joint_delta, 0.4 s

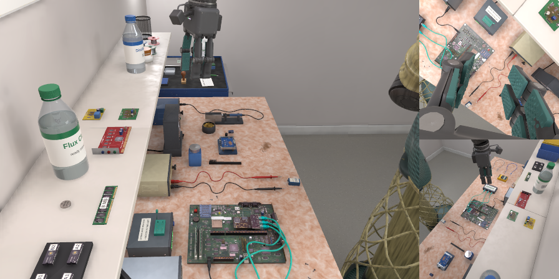R joints 141 -9 -68 96 44 -73 -52, 606 -631 554, 9 -6 -99, -34 -94 2, 50. Torso joints 766. Camera 1145 -94 839, -62 -56 -55, -68 74 2

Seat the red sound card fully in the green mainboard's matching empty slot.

R413525509395577528670500 T499
